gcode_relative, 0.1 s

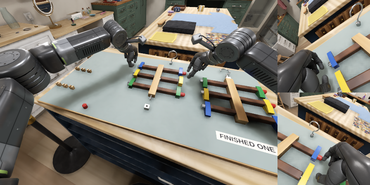R 635 -160 61, 4 28 -96, 99 -13 0, 22, tips 15 21 124, 15 73 125, 6 43 74, -10 40 66, -22 39 59. L 694 122 49, -1 -5 -100, -99 17 0, 7, tips 18 -31 107, 18 -63 107, 7 -44 74, -10 -40 66, -22 -39 59. Base. Camera 160 11 391, 69 11 -72, 14 -99 -2

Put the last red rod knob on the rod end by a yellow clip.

T1 G91 G1 X-21.8 Y15.8 Z2.9 A-3.1 B-0.1 C5.1 S22.5
T2 G91 G1 X-17.9 Y3.4 Z-3.5 A0.0 B0.0 C0.0 S7.0
